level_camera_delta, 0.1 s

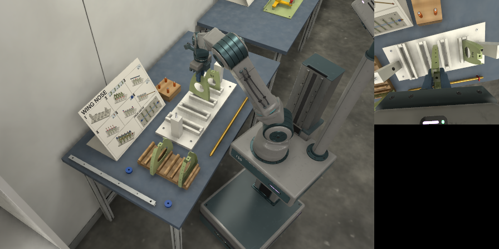R 62 1041 1124, 0 100 0, 62 0 78, 16. Base. Camera 1255, 0 78 62, 100 0 0

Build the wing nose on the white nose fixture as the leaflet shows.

R520533527500487500485 B500500500
